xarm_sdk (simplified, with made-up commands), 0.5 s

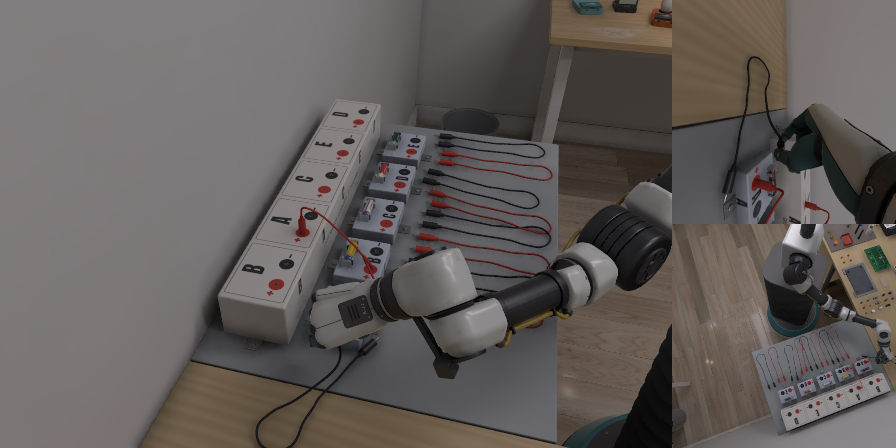R 674 -371 888, -8 -62 -78, 99 -16 2, 1, tips 15 36 124, 16 59 126, 7 45 62, -10 43 56, -22 41 51. Base. Camera 981 147 1576, -42 -66 -63, -84 54 -2
arm.set_servo_cartesian([674.1, -370.7, 888.2, 178.7, 38.6, 80.2])
arm.set_gripper_position(12)
arm.move_thumb(14.6, 35.9, 124.4)
arm.move_index(15.6, 59.4, 125.6)
arm.move_middle(6.7, 45.0, 62.2)
arm.move_ring(-10.3, 43.1, 55.8)
arm.move_little(-21.8, 41.4, 50.7)
base.move(0.0, 0.0, 0.0)

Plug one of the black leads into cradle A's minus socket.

arm.set_servo_cartesian([646.5, -384.6, 962.5, 177.8, 11.4, 60.9])
arm.set_gripper_position(0)
arm.move_thumb(15.6, 48.9, 119.9)
arm.move_index(17.6, 45.4, 120.6)
arm.move_middle(6.7, 45.0, 63.3)
arm.move_ring(-10.5, 42.9, 55.6)
arm.move_little(-21.4, 41.4, 50.6)
base.move(0.0, 0.1, 0.0)
